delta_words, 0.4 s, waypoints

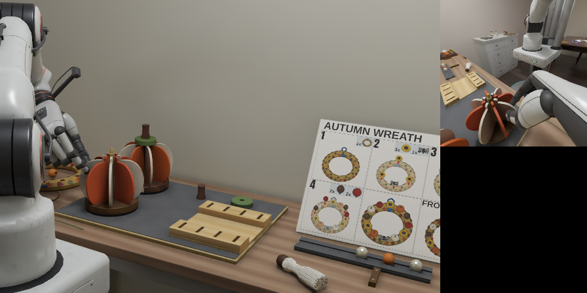R -322 439 1305, 59 81 1, 2 0 -100, 3, tips 21 49 176, 22 85 178, 9 62 96, -14 58 85, -31 57 77. Base. Camera 1365, 1 27 96, 100 -5 0

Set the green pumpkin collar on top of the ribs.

R left 7 up 30 tipaway 3 cw 4 tipleft 1 open 8t500492500i499507500m499500508r500499507l501499504 B499500500
